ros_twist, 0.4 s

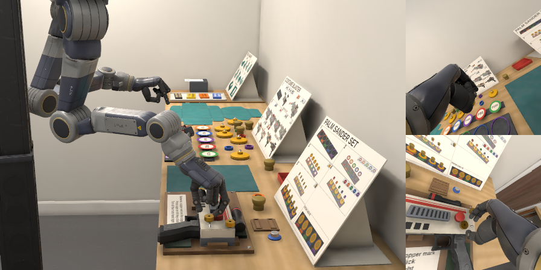R 349 -388 86, 0 1 -100, 80 -61 -1, 30, tips 15 24 124, 24 69 126, 6 69 125, -10 41 66, -21 39 59. L 408 277 220, 62 -16 -76, -74 20 -65, 0, tips 21 -44 80, 17 -48 124, 6 -44 74, -10 -40 66, -22 -39 59. Base. Camera -38 -1517 614, 30 91 -27, 95 -31 1

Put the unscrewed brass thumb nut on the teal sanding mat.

right_twist: {linear: {x: 0.008, y: 0.019, z: 0.003}, angular: {x: 0.00, y: 0.00, z: -1.18}}
right_gripper: {position: 0.030}
right_thumb: {thumb_x: 0.000, thumb_y: 0.000, thumb_z: 0.000}
right_index: {index_x: 0.000, index_y: 0.000, index_z: 0.000}
right_middle: {middle_x: 0.000, middle_y: 0.000, middle_z: 0.000}
right_ring: {ring_x: 0.000, ring_y: 0.000, ring_z: 0.000}
right_little: {little_x: 0.000, little_y: 0.000, little_z: 0.000}
left_twist: {linear: {x: 0.000, y: 0.001, z: 0.000}, angular: {x: 0.00, y: 0.00, z: 0.00}}
left_gripper: {position: 0.000}
left_thumb: {thumb_x: 0.000, thumb_y: 0.000, thumb_z: 0.000}
left_index: {index_x: 0.000, index_y: 0.000, index_z: 0.000}
left_middle: {middle_x: 0.000, middle_y: 0.000, middle_z: 0.000}
left_ring: {ring_x: 0.000, ring_y: 0.000, ring_z: 0.000}
left_little: {little_x: 0.000, little_y: 0.000, little_z: 0.000}
cmd_vel: {linear: {x: 0.000, y: 0.000}, angular: {z: 0.000}}
